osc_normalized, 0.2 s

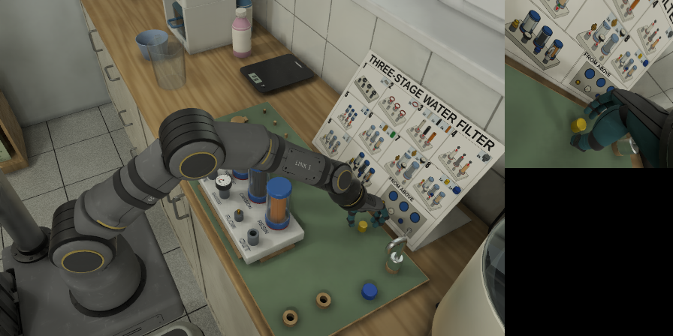R 622 -104 41, 0 0 -100, 94 -34 0, 40, tips 13 12 105, 18 65 105, 3 65 106. Base. Camera 133 -490 822, 32 61 -72, 89 -46 -1

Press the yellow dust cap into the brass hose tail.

[0.001, 0.000, -0.021, 0.000, 0.000, 0.000, 0.17, 0.004, 0.014, -0.003, 0.000, -0.008, 0.000, 0.000, 0.000, 0.000, 0.000, 0.000, 0.000]
